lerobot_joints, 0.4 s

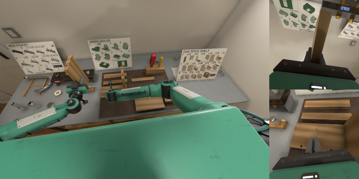R joints 50 5 -94 86 8 -70 -98, 558 134 60, 64 17 -75, 25 -97 -1, 6. L joints 30 65 -70 126 -45 -62 104, 563 298 280, 100 -1 -4, 1 100 1, 18. Torso joints 845. Base. Head -9 58. Camera 123 -7 761, 52 -8 -85, -15 -99 0
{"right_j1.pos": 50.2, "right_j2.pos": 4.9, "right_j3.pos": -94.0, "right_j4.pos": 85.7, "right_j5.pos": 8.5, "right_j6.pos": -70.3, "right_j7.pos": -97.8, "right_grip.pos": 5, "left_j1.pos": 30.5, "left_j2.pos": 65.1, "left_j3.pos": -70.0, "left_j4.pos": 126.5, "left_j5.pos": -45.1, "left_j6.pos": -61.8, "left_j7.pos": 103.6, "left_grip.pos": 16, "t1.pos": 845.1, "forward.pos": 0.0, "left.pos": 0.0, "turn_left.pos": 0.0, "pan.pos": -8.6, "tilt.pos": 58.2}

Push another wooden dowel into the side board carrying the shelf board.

{"right_j1.pos": 49.9, "right_j2.pos": 4.8, "right_j3.pos": -94.2, "right_j4.pos": 85.3, "right_j5.pos": 8.3, "right_j6.pos": -70.0, "right_j7.pos": -97.7, "right_grip.pos": 0, "left_j1.pos": 30.5, "left_j2.pos": 65.2, "left_j3.pos": -69.9, "left_j4.pos": 126.6, "left_j5.pos": -45.2, "left_j6.pos": -61.8, "left_j7.pos": 103.6, "left_grip.pos": 0, "t1.pos": 845.2, "forward.pos": 0.0, "left.pos": 0.0, "turn_left.pos": 0.0, "pan.pos": -8.6, "tilt.pos": 58.2}
